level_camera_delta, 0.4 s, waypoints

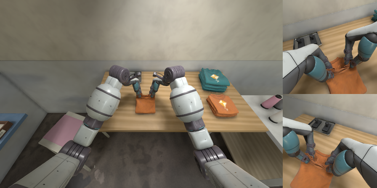R 75 587 527, -33 90 -27, -5 27 96, 0, tips 19 47 154, 32 61 155, 6 64 155. L -15 585 525, 34 90 -27, -7 -26 -96, 0, tips 20 -46 154, 28 -65 155, 7 -62 155. Base. Head 0 48. Camera 672, 0 74 67, 100 0 0

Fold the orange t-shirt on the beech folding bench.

R498535520473500500500t505531488i497480491m501489495 L499535520473500500500t504468487i501521491m500511494 B500500500
